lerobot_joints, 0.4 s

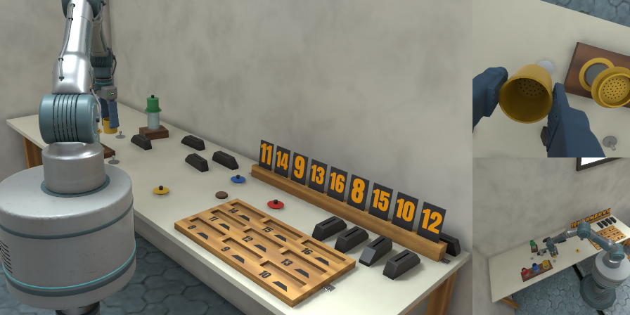R joints -62 45 86 -1 49 57, 330 550 165, 1 -1 -100, -9 100 -1, 52. Torso joints 246. Base. Camera -304 -1155 740, 55 75 -37, 81 -58 3
{"j1.pos": -61.6, "j2.pos": 44.9, "j3.pos": 86.2, "j4.pos": -0.6, "j5.pos": 48.9, "j6.pos": 57.1, "grip.pos": 58, "t1.pos": 246.4, "forward.pos": 0.0, "left.pos": 0.0, "turn_left.pos": 0.0}

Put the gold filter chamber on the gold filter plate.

{"j1.pos": -66.8, "j2.pos": 54.9, "j3.pos": 65.1, "j4.pos": -0.3, "j5.pos": 59.6, "j6.pos": 61.9, "grip.pos": 53, "t1.pos": 246.4, "forward.pos": 0.0, "left.pos": -0.3, "turn_left.pos": 0.0}
